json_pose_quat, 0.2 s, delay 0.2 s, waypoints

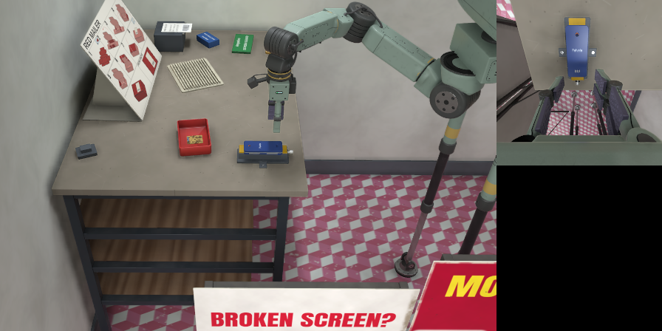R 747 -14 132, 0 0 -100, -14 -99 0, 52. Base. Camera 1021 1233 1034, -12 -76 -64, -99 14 1
{"arm": {"position": [0.747, -0.014, 0.132], "rotation": [0.000, -0.998, 0.070, -0.002], "gripper": 0.052}, "base": [0.000, 0.000, 0.000]}

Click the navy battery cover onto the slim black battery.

{"arm": {"position": [0.735, -0.013, 0.132], "rotation": [0.000, -0.997, 0.071, -0.004]}, "base": [0.001, 0.000, 0.000]}
